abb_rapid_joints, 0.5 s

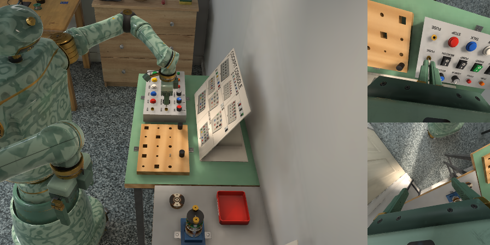R joints 147 59 -120 111 -103 116 -172, 424 -308 259, 0 0 -100, 0 100 0, 110. L joints 106 67 -103 109 122 -101 90, 454 350 76, -1 1 -100, -28 96 1, 5. Torso joints 298. Base. Camera 763 -707 969, -16 72 -68, 96 26 5
T_ROB_R: MoveAbsJ [147.0,59.2,-119.6,110.6,-102.6,116.0,-172.4], vmax, fine, tool0;
T_ROB_R: g_MoveTo 110.0;
T_ROB_L: MoveAbsJ [106.3,66.9,-103.4,109.4,121.6,-100.8,89.6], vmax, fine, tool0;
T_ROB_L: g_MoveTo 5.1;
Set_torso [297.9];
Set_base [0.0,0.0,0.0];

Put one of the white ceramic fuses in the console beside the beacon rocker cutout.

T_ROB_L: MoveAbsJ [105.4,66.8,-103.4,109.2,120.5,-99.8,89.2], vmax, fine, tool0;
T_ROB_L: g_MoveTo 5.8;
Set_base [-0.1,0.1,0.0];
